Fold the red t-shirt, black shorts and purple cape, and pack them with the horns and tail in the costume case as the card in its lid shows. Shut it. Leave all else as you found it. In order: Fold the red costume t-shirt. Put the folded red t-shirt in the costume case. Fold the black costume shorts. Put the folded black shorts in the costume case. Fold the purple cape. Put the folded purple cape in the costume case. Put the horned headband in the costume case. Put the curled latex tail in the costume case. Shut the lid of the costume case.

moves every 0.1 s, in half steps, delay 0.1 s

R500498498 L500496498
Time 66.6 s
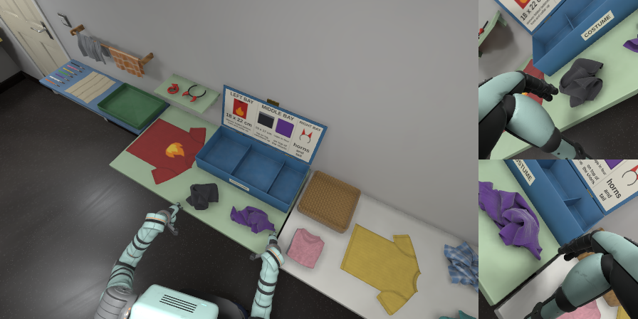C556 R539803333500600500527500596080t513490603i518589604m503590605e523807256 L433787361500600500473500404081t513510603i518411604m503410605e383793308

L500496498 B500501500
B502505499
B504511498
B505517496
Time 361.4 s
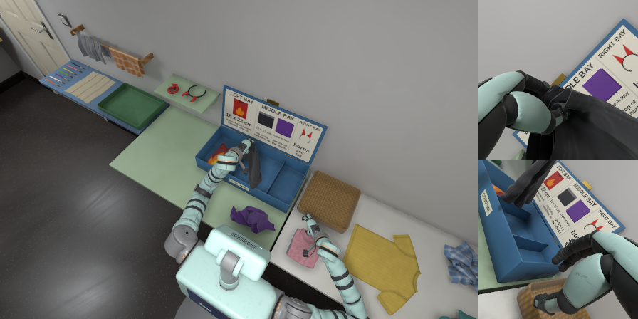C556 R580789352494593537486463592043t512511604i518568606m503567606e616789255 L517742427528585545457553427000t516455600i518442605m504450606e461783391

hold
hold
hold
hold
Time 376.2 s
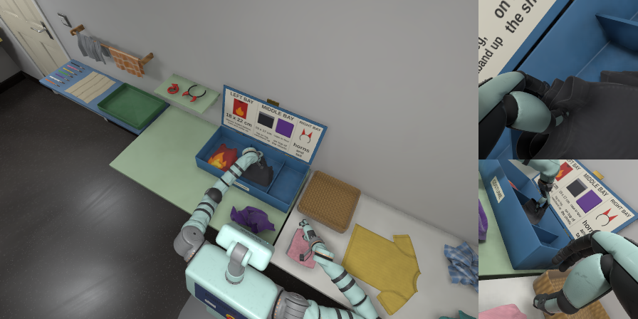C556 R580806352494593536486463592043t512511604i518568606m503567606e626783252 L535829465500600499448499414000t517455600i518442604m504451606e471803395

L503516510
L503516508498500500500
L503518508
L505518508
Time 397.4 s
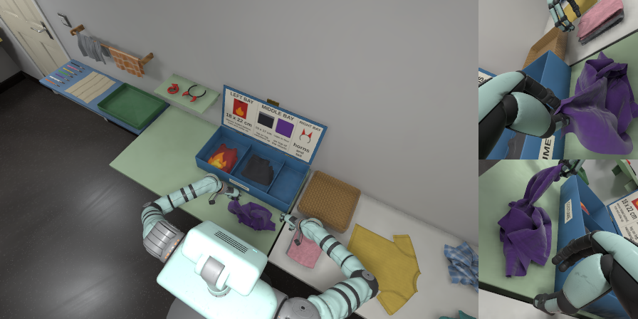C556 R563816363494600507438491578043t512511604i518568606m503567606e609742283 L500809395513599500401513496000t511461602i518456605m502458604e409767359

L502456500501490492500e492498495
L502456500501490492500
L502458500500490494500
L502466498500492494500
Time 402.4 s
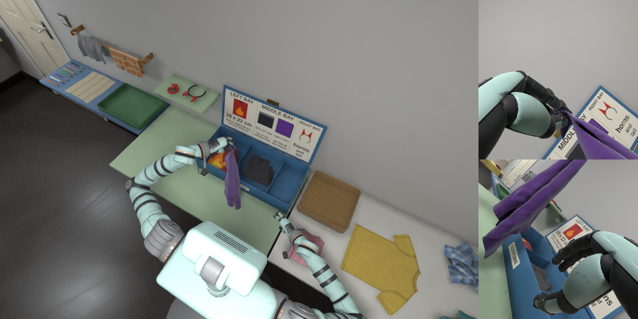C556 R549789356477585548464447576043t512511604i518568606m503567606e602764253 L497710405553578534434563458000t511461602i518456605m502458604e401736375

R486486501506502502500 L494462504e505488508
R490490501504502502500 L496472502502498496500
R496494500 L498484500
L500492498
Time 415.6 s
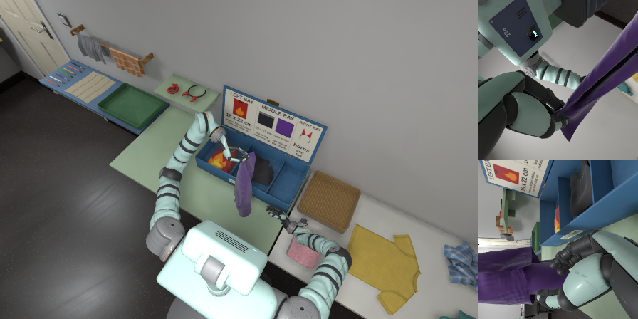C556 R541798374412457519490557582031t513517605i518561605m504561605e593745304 L511702389597525495510479597000t511461602i518456605m502457604e432737387

R488502501486496527500
R486502503484496527500
R484502503482496527500
R484502503484496527500
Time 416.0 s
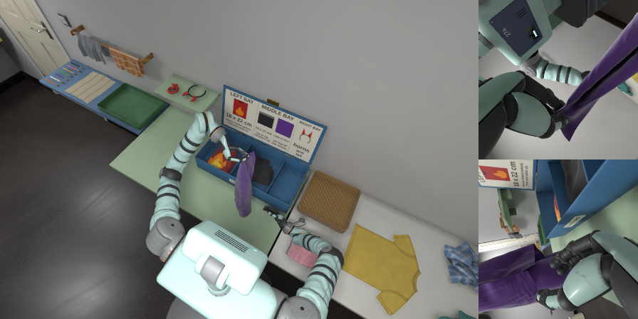C556 R538799375423441524474563573031t513517605i518561605m504561605e587751306 L511702389597525495510479597000t511461602i518456605m502457604e432737387

R486502501484496525500
R484500501484496525500
R484500503484498525500
R484502503486498525500
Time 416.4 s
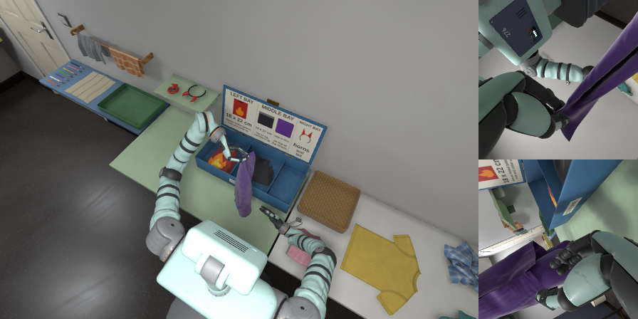C556 R535800376435430530459565564031t513517605i518561605m504561605e582755306 L511702389597525495510479597000t511461602i518456605m502457604e432737387

R484502503486498525500e471516508
R484500503484498525500
R484500503484496525500
R482500501484496527500
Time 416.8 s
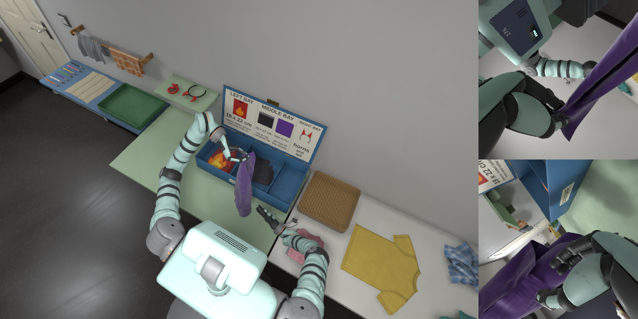C556 R532800378447423536447563556031t513517605i518561605m504561605e577758307 L511702389597525495510480597000t511461602i518456605m502457604e432737387

R484500501484496527500
R486500501488496521500
R492500499491498515500
R496498498
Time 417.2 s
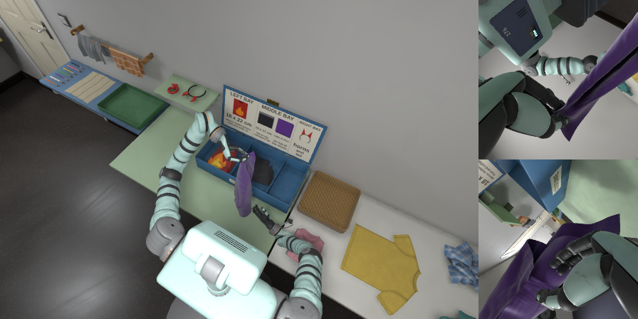C556 R529801379460419543434558548031t513517605i518561605m504561605e572761307 L511702389597525495510479597000t511461602i518456605m502457604e432737387

L502498496
R500496498500500500500
hold
hold
R498494500
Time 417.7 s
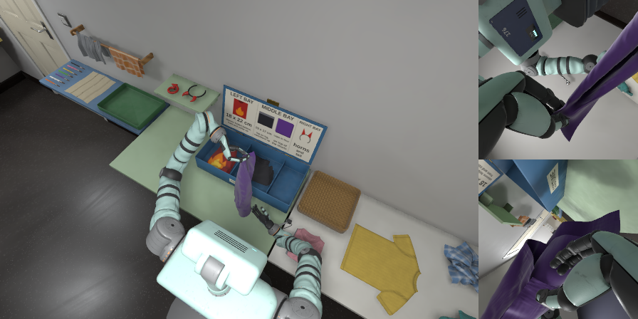C556 R529801379461419544433558547031t513517605i518561605m504561605e572762307 L511703389597525495510480597000t511461602i518456605m502457604e433737387

R494492502
R488490503500502498500
R485486507500504496500
R487484507
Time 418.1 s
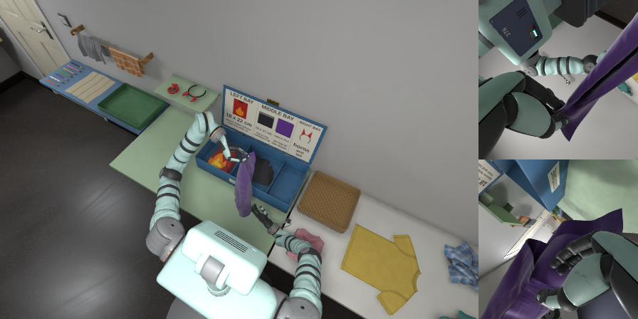C556 R527800380461419545434558547031t513517605i518561605m504561605e571761308 L511703389597525495510479597000t511461602i518456605m502457604e433737387

R487482507500502498500
R488482505
R490480505
R492480505
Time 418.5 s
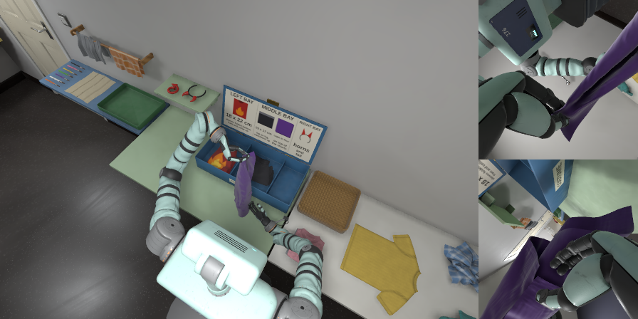C556 R524797382461420545435559548031t513517605i518561605m504561605e573758309 L511703389597525495510480597000t511461602i518456605m502457604e433737387

R492480503
R494482502
R498484500
R500490500
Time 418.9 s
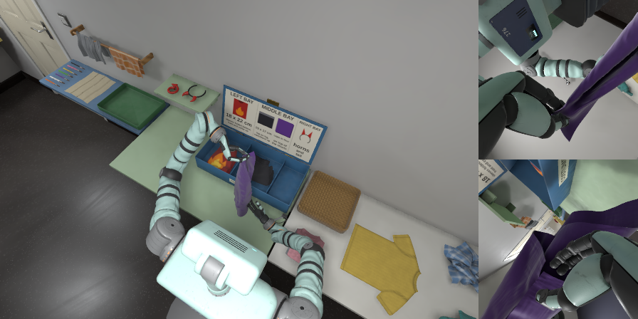C556 R522793384461420545435559548031t513517605i518561605m504561605e574756311 L511703389597525495510480597000t511461602i518456605m502457604e433737387

hold
R500496496
hold
hold
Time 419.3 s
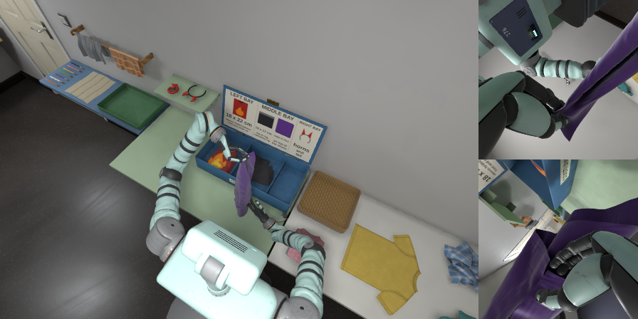C556 R522792384461420545435559548031t513517605i518561605m504561605e574755311 L511703389597525495510480597000t511461602i518456605m502457604e433737387

hold
hold
R502498496
hold
R502496496
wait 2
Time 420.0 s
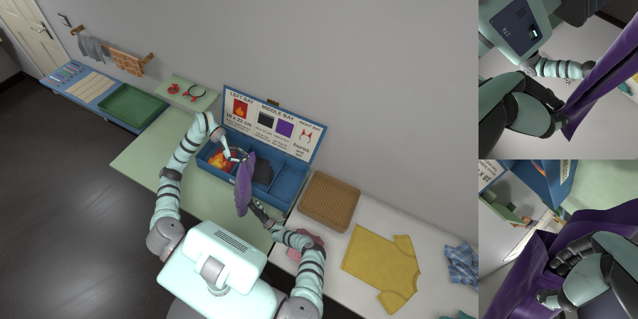C556 R523792384461420545435559548031t513517605i518561605m504561605e574755311 L511703389597525495510479597000t511461602i518456605m502457604e433737387

hold
R496496500
R492496501
R490494501500500498500
R490492501
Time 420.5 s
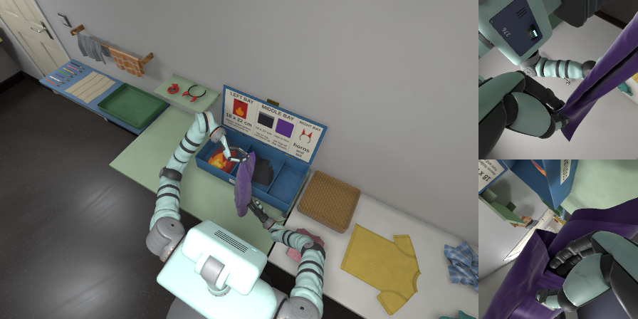C556 R522792384461420545435559548031t513517605i518561605m504561605e574755311 L511703389597525495510479597000t511461602i518456605m502457604e433737387

R492490499
R494488498
R496486498
R498486498
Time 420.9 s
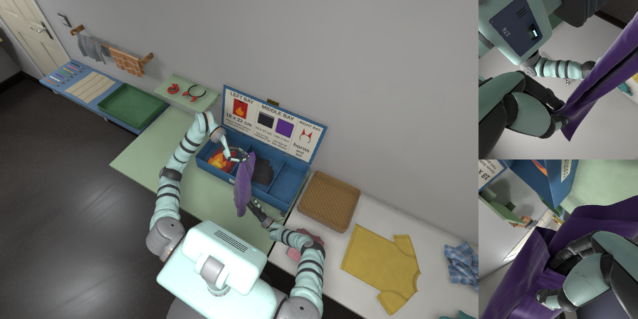C556 R520791385460420545436560548031t513517605i518561605m504561605e574754312 L511703389597525495510480597000t511461602i518456605m502457604e433737387

R500484498
R500482496
R498480496
R498478498e505484508
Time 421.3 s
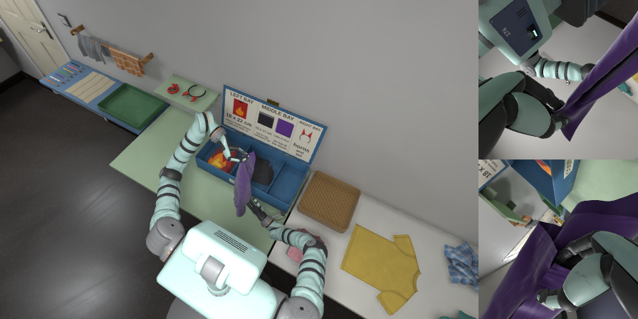C556 R519788385460420545436560548031t513517605i518561605m504561605e576752312 L511703389597525495510480597000t511461602i518456605m502457604e433737387

R500480498e504484506
R500486496e504492502
R500490496e502496502
hold
